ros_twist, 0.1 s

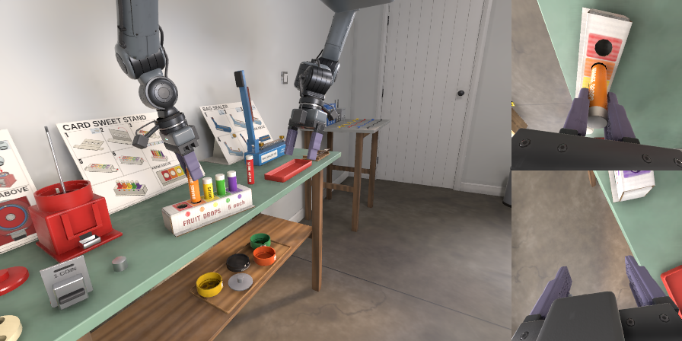R 111 137 994, 13 31 -94, 93 -38 0, 78. L 313 363 981, -11 -25 -96, 93 -38 -1, 24. Base. Camera -160 842 1176, 49 -82 -29, -87 -50 -6

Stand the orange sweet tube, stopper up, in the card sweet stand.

right_twist: {linear: {x: 0.000, y: 0.000, z: 0.000}, angular: {x: 0.00, y: 0.00, z: 0.00}}
right_gripper: {position: 0.078}
left_twist: {linear: {x: -0.001, y: 0.002, z: -0.072}, angular: {x: 0.00, y: 0.00, z: 0.00}}
left_gripper: {position: 0.019}
cmd_vel: {linear: {x: 0.000, y: 0.000}, angular: {z: 0.00}}
